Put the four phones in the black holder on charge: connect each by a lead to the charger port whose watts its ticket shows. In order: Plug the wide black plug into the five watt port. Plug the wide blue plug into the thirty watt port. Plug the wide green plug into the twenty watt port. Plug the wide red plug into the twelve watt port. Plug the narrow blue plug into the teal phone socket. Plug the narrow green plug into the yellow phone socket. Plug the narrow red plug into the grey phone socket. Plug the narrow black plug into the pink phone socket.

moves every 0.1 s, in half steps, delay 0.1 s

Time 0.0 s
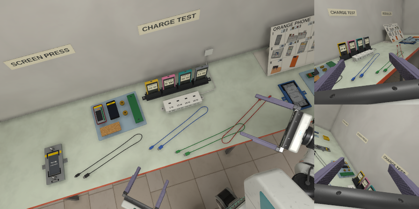C564 R564688329412507546539458582128e660736337 L476761292542507590591498458128e490804191

hold
R500496500 L500496500
R500484500e500484500 L500484500e500484500
R500468500e500468500 L500468500e500466500
R500456500e500456500 L500454500e499458502
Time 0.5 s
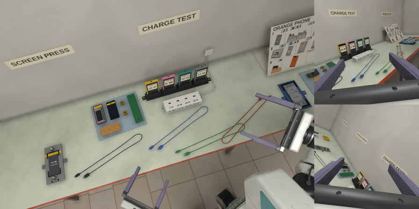C564 R564685329412507546539458582128e660735337 L476759292542507590591498458128e490803191

R500448500e500448500 L500448500e493456503
R500452500e500452500 L500452500e496458499
R500458500e500456500 L500458500e498458499
R500462500e500462500 L500462500e503460500
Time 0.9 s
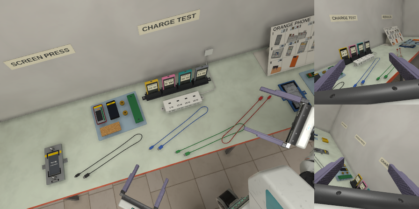C564 R565675329412507546539458582128e660724337 L476748292542507590591498458128e489794191

R500458500e500458500 L500460500e502460501
R498460499e500460500 L500462500e501460498
R498460499e500460500 L500460500e500460500
R500466500e500466500 L500466500e506462499
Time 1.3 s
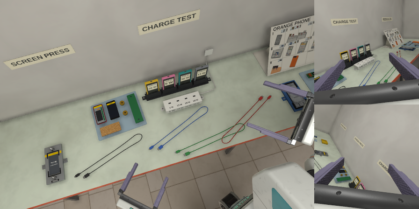C564 R564666329412507546539458582128e660715337 L476739292542507590591498458128e489785191

R500478500e500480500 L500478500e509468497
R500494500
hold
hold
